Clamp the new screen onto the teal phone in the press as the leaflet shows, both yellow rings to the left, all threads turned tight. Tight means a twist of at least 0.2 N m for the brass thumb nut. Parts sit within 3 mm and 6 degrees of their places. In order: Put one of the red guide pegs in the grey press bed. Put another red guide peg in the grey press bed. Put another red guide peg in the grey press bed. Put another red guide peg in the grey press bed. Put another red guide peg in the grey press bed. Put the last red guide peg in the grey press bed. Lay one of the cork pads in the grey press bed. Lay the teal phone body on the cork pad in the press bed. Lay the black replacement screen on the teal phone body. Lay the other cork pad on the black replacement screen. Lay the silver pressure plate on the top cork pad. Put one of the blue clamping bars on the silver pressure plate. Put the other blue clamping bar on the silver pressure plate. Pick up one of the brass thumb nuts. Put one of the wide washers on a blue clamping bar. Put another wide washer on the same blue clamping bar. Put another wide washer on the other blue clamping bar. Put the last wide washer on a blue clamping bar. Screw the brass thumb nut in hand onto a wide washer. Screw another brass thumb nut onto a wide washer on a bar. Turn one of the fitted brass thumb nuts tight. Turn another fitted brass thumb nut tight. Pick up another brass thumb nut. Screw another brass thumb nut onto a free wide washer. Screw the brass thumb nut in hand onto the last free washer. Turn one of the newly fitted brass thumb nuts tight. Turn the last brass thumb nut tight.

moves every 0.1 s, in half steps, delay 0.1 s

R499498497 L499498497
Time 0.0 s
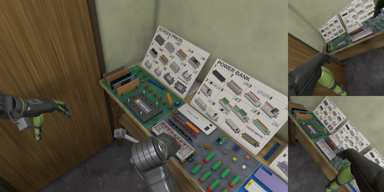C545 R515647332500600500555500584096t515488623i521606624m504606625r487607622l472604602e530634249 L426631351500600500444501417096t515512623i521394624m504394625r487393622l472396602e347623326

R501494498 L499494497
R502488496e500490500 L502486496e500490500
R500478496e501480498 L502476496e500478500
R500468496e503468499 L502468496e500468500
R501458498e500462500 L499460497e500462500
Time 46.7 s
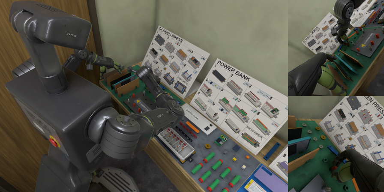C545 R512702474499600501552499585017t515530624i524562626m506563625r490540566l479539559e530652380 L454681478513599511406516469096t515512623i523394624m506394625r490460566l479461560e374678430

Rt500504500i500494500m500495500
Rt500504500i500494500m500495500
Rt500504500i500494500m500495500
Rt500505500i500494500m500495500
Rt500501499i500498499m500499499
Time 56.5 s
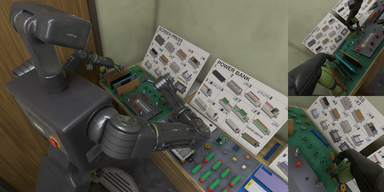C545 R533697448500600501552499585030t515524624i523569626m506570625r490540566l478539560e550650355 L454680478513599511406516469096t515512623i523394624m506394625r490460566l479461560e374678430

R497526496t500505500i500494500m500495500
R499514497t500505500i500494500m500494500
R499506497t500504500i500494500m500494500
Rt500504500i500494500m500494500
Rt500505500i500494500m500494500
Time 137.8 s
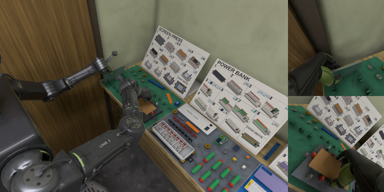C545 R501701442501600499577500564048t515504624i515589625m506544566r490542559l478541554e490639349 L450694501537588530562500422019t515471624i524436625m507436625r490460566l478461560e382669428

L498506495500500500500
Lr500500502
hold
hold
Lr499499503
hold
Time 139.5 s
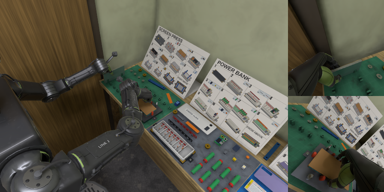C545 R501702442501600499577500563048t515504624i515589625m506544566r490542559l478541554e489640350 L450695501537588530562501421019t515470624i524437625m507436625r491460566l478461560e382669428

Rt500498500i500502500 L498506499t500495500i500505500m500504500
R501498498501500498500t500496500i500504500 Lt500495500i500505500m500504500
R501498498t500492500i500507499m500500502r500500502l500500501 Lt500495500i500505500m500504500r500500501
R499494497i500506500m500499505r500500503l500500502 Lt500495500i500502500m500504500
R499472497t500497500m500499505r500500504l500500503e508482502 Lt500499499i499502499m499500500
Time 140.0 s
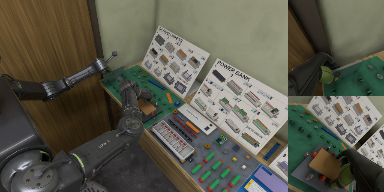C545 R501702442501600500577499563057t515498624i515595625m506544567r490542560l478541554e489640350 L449695501537588529562500422006t515463625i525443626m507443625r490460565l478461560e382669428

R501446498m500499505l500500502e515470501 L499504497501500498500t501491497i498506498m499503498r500499500l501499499
R501426498504496497500i500499500m500500503r500500502l500500502e525464495 Lt502483493i498510496m499507496r500499498l501500497
R498420499507490495500m500500502r500500502e530470486 Lt503477490i497512495m500510495r500500497l501500497
R499422502517482489500l501500501e536478474 Lr500500497l501500497
R498432504527474483500m500500501r500500502l501500501e542488459 L499500497i498511496l501500497
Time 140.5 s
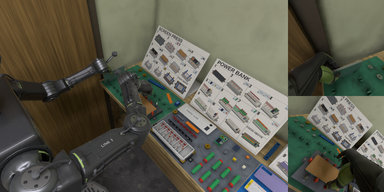C545 R501685442504600505574494567058t515496624i515596625m506543574r490541564l478541557e495633348 L450695501537588529562500421003t515462624i523445625m506444624r490459562l479461557e382669428

R500444504532468478500r500499501e542492455 L500480496r500500497
R497458505535468478500r500499501l500499501 L500456496t502478491l500500498
R497466505535468478500r500499501 L499430497t502481493i497510496m499507497r500499497l500500498e506480519
R498472504535466478500 L504416493498502499500t502478491i497511495m499508496l500499498e510474524
R498472504536466479500l501499501 L525424479489512494500r500499498l500499498e519474519
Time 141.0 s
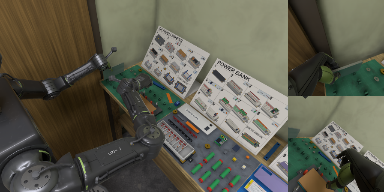C545 R501672446519591538547458578058t515496624i515597625m506543574r490540566l478540559e505632336 L450685501537588529562500421003t515462624i524444625m507444624r490459558l479461553e382667430

R500474504536466479500 L547444466481524492500r500499498
R502474505535466478500 L562466456475532491500l500499499
R502478505532470478500 L567480454472534489500
R500482504525476484500 L571486452471536487500
R500488500517482489500 L571486452473536488500
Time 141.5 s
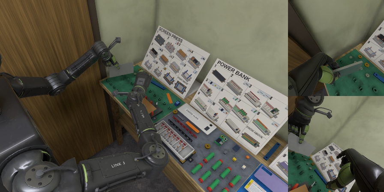C545 R501665449519570569512429569058t515496624i515597625m506543574r490540566l479539560e508641325 L465675490548588499539478411003t514462624i524445625m507444624r490458556l478459551e390662433

R501490498510490494500 L571486452473534488500
R501496498505498498500 L571488452472534489500
L571488452470536489500
L571488452471536487500
L568488452473534488500
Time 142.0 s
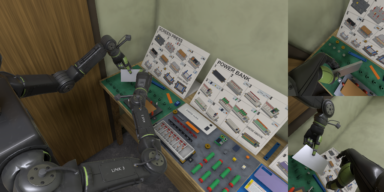C545 R502664450517564574505424565058t515496624i515597625m506543574r490540566l479539560e506647323 L485672476549577459505451413003t514462624i524445625m507444624r490458556l478459551e403655432

L565490455476530490500
L551490464481524492500
L535492473485518494500
L517494484
hold
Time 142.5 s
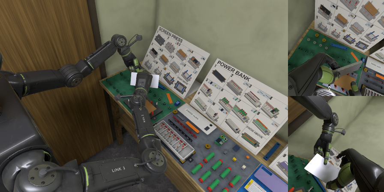C545 R502664450517564575505424565058t515496624i515597625m506543574r490540566l479539560e506647323 L499671466542563435482435426003t514462624i524445625m507444624r490458556l478459551e415644431

hold
hold
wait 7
R497496496
hold
hold
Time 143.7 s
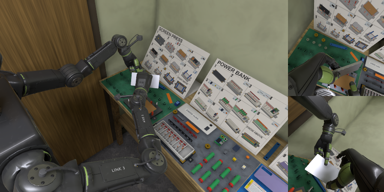C545 R501664450517564575505424565058t515496624i515597625m506543574r490540566l479539560e506647322 L499671466542563435482436426003t514462624i524445625m507444624r490458556l478459551e416644431

R499496497
hold
R498500499
R501514512508500502500
R505530525514502503500
R507538529512504502500
R506534528510502503500
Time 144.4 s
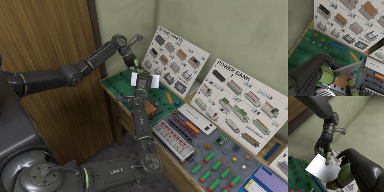C545 R502667453517561578507421560058t515496624i515597625m506543574r490540566l479539560e500655324 L499671465542563435482436426003t514462624i524445625m507444624r490458556l478459551e416644431

R506526523
R504520518
R502506508
R498500499
hold
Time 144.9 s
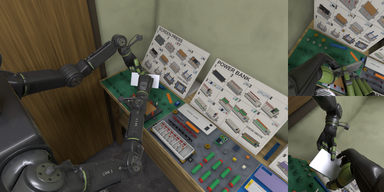C545 R504674459517558580508418557058t515496624i515597625m506543574r490540566l479539560e486665331 L499671466542563435482436426003t514462624i524445625m507444624r490458556l478459551e416644431

hold
hold
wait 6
R500494496
hold
hold
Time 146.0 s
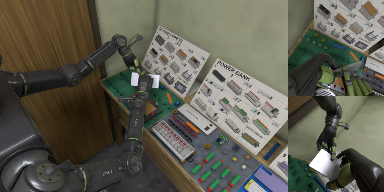C545 R504674459517558580508418557058t515496624i515597625m506543574r490540566l479539560e486665331 L499671466542563435482436426003t514462624i524445625m507444624r490458556l478459551e416644431

hold
Rt500507500i500495500
hold
Rt500507500i500495500
Rt500507500i500495500
Rt500507500i500495500
Rt500503500i500499500
Rt501507501i501494501m500500499r500500499l500500499
Rt501512501i501489501m500500497r500500497l501500497
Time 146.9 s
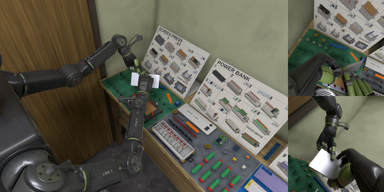C545 R504674459517558580508418557048t515504624i515591625m506543574r490540566l479539560e486665331 L499671466542563435482436426003t514462624i524445625m507444624r490458556l478459551e416644431

Rt501515500i501486500
Rm500500497r500500497l501501497
Rm500500497r500500497l501500497
Rm500500497
Rm500500497r500500497l500500498
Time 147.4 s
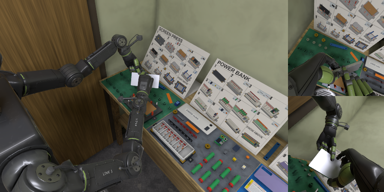C545 R504674459517558580508418557046t515505624i515589625m506543570r490540562l479539555e486665331 L499671466542563435482436426003t514462624i524445625m507444624r490458556l478459551e416644431

hold
Rm500500497r500501497l500501498 Lt502483494i498508498m499506498r499499500l500499500
L499496497500502500500t501494498i499503499m500502499r500499500
R500494496m500500497r500501498l500501498 Lt500501500i500499500m500499500r500501500l500501500
Lt500503500i500497500m500497500r500501500l500501500
L496496498t500505500i500495500m500495500
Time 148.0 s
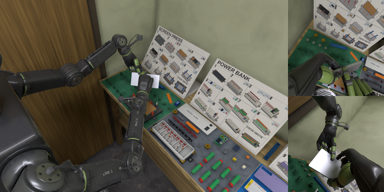C545 R504674459517558580508418557046t515505624i515589625m506543565r490541558l479540552e486665331 L499670466542563435481436426006t514464624i524443626m507443624r490458556l478459551e416643431

Rm500501499r500501499l500501499 L487482511t500515499i500485499m500485500r500500503l500500502
L476470528502498501500t501513500i500487500m500488501r500501503l501501505
L460470537511496508500t501509500i500491500r500501507l501500504
R496494498500502500500m500501499r499501499 L445478539523494517500l501500502
R495494493495506504500 L439488533533494524500r500500503l500500502
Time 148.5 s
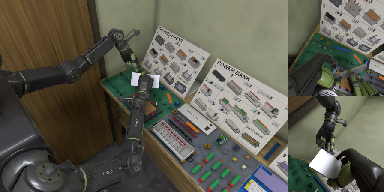C545 R504674459517558580509418557047t515505624i515589625m506544563r490542557l478542551e486665331 L493666473540569439485439422034t515478624i524429625m506429625r490460561l478460556e414641434

R496496486488512510500 L439500529539492530500r500500502
R499504481479518514500e564428502 L439504526540492531500r500500502e467512514
R498510478473522517500 L439504524540492531500l500500502
R499510477470524518500 L439506526540492531500r500500502
R493510478472522519500 L440510527540492531500
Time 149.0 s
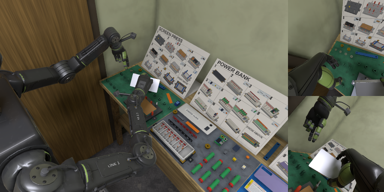C545 R503676456521572566527431567047t515505624i515589625m506545563r490542556l478542551e498652331 L475667483521594472505471405035t515478624i524429625m506429625r490460565l478460558e405645437

R496508478472522519500 L443518526539492530500
R496508478470524518500 L450526521533492527500l501501501
R495506479470524518500e498466529 L469534511520496517500
R495508479471524521500e493470530 L487536502508498506500
R498508478472524519500e489476530 L496524498
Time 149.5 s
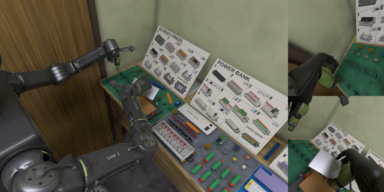C545 R502680449518590539552458574047t515505624i515589625m506545563r490542556l478542551e500643336 L463675490501600500514500401035t515478624i524429625m506429625r490460566l479461560e397650438

R497506480472524519500
R498510478472524519500
R497514480472522519500
R499524481475520516500
R498536483479518514500e475490530
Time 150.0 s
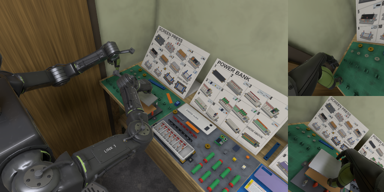C545 R501685443505599511573489567047t515505624i515589625m506545563r490542556l478542551e496638344 L462677490501600500515500401035t515478624i524429625m506429625r490460566l479461560e396652438

R498540487486512509500e482490522
R501534494e489492517
R500520496
R502502496500500500500
hold
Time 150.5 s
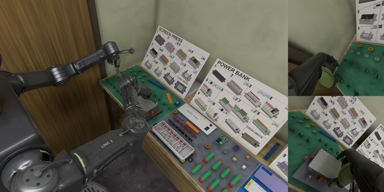C545 R500695442501600502578498562047t515505624i515589625m506545563r490542556l478542551e493637348 L463677490501600500515500401035t515478624i524429625m506429625r490460566l479461560e396651438

hold
hold
hold
hold
hold
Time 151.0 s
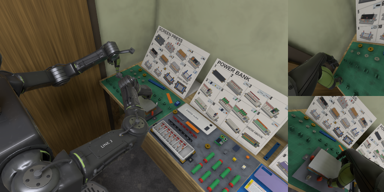C545 R500695442500600502578498562047t515505624i515589625m506545563r490542556l478542551e492637348 L463677490501600500515500401035t515478624i524429625m506429625r490460566l479461560e396651438

hold
R500502496502500501500
R500508496
R500512496
R500512496
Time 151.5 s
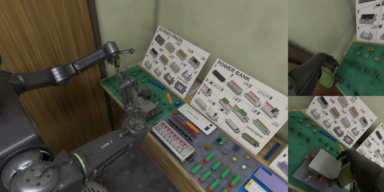C545 R501696442500600503578498562047t515505624i515589625m506545563r490542556l478542551e492638348 L463677490501600500515500401035t515478624i524429625m506429625r490460566l479461560e396651438

R500512496
R499510497
hold
hold
hold
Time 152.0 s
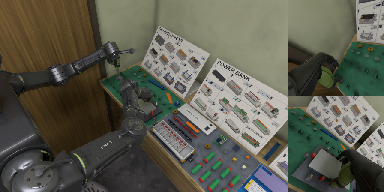C545 R501699442500600503578498562047t515505624i515589625m506545563r490542556l478542551e491639348 L462677490501600500515500401035t515478624i524429625m506429625r490460566l479461560e396651438

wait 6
R500496496502500501500t500507500i500494500 Lt500501500i500499500m500499500
Rt500501500i500499500
Rt500498500i500502500
Rt500496500i500504500
Rt500492500i500507500m500499503r500499502l500499501
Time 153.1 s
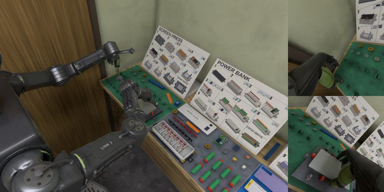C545 R501699441500600503578498562050t515503624i515591625m506545563r490542556l478542551e492640347 L463677490501600500515500401036t515479624i524428625m506428625r490460566l479461560e396651438

R499494497m500499506r501497503l501498505
R499474497t500496500i500503500r500499506l500499504
R501450494m500500506r500499504l501498504 L501498494500504500500
R512440482499502502500m500500506r500500503l501499504 L506500480500516500500
R524446463496502503500r500500502l501499504 L511502467500530500500
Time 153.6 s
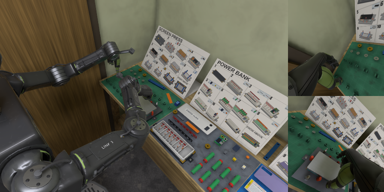C545 R501692441499600503578498562059t515496624i515597625m506544570r490540562l478539556e493637347 L463677490501600500512500401036t515479624i524428625m506428625r490460566l479461560e396652438

R542466438496504503500r500500502e550480452 L516504452502544501500
R557486419497504505500r500500502 L519508442502556501500
R564496409494504506500r500500502 L522508437500560500500
R562500408494504506500r500500502 L522508437498560499500e467510503
R561498410494506506500m500499501 L520508441500558500500e469506504
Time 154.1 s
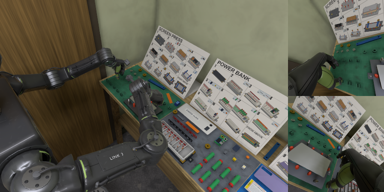C545 R515687422496600500580503559059t515496624i515597625m506544574r490540565l479539559e507634332 L468680476500600501465501406036t515479624i524428625m506428625r490460566l479461560e388657437

R560498412494506506500 L517508446500554500500
R563498411494504506500 L515506456498542499500
R563498411494504506500e526488425 L511504467498530499500
R563498411494504506500 L505500482500516500500
R562498413496504507500
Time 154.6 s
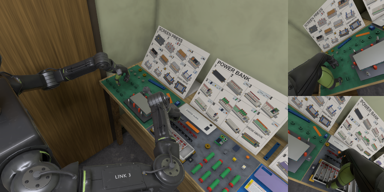C545 R532686398490599496583510555059t515496624i515597625m506543575r490540566l479539559e516633310 L472682464500600501431501427036t515479624i524428625m506428625r490460566l479461560e382658438

R558498416497506505500
R553498422495506504500
R543498437
R532496453496502503500
R516496474
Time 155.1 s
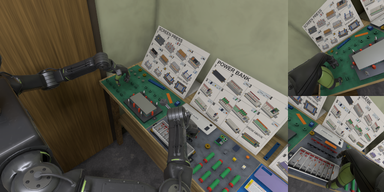C545 R546687378486599493584516552059t515496624i515597625m506543575r490540566l479539559e519631292 L472682464500600501431501428036t515479624i524428625m506428625r490460566l479461560e382658438

R504498493
hold
hold
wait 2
R497498501 L498498499
L497500501
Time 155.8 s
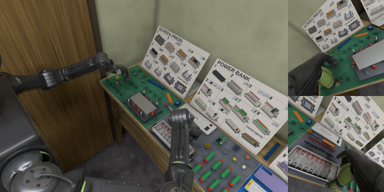C545 R548687376485599492584517551059t515496624i515597625m506543575r490540566l479539559e519630290 L472682464500600501431501428036t515479624i524428625m506428625r490460566l479461560e382658438

R497498501
hold
hold
R498498499
B501498500
B506492499
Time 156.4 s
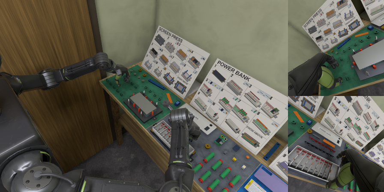C545 R548687376485599492584517551059t515496624i515597625m506543575r490540566l479539559e519631291 L472682464500600501431501428036t515479624i524428625m506428625r490460566l479461560e382658438

B512482498
B519473497
B525464497
B529458496
B533453495
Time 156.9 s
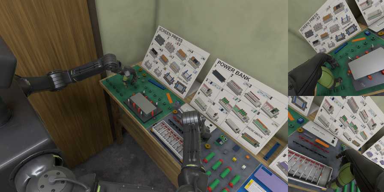C545 R561686372486599492585517550059t515496624i515597625m506543575r490540566l479539559e532631287 L486682461501600501430501428036t515479624i524428625m506428625r490460566l479461560e397658435

B535449495
B537447495
B537446495
B536448494
B534450495
